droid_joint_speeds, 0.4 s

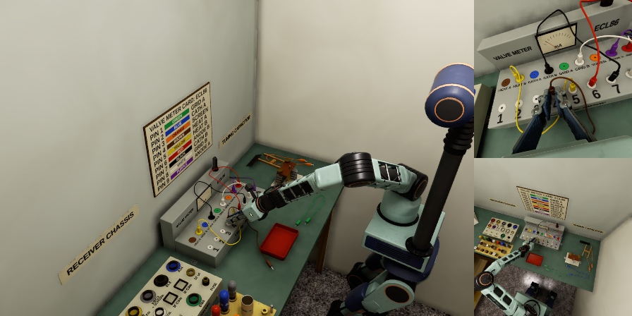R joints -75 56 -49 112 -30 -13 80, 593 285 106, 71 7 -70, 10 -99 0, 11. Torso joints 380. Base. Camera -104 1265 1226, 47 -68 -56, -83 -56 0

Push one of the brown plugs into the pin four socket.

[0.01, 0.00, 0.00, 0.00, 0.00, 0.00, 0.00, 1.00, 0.000, 0.000, 0.000, 0.000]
